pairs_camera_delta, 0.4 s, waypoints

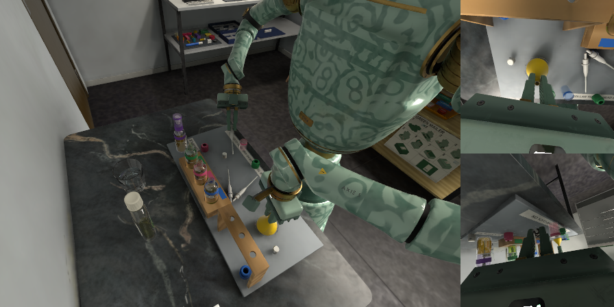R 6 -97 846, -2 100 0, 100 2 9, 11. L 104 157 578, -6 67 74, -32 -71 62, 11. Base. Camera 607, 6 -67 -74

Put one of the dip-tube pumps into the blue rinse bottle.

R: position x=-3 y=+2 z=-27 rotation rx=+4.1 ry=-16.1 rz=+3.3 grip=-3 | L: position x=+9 y=+4 z=+11 grip=+19
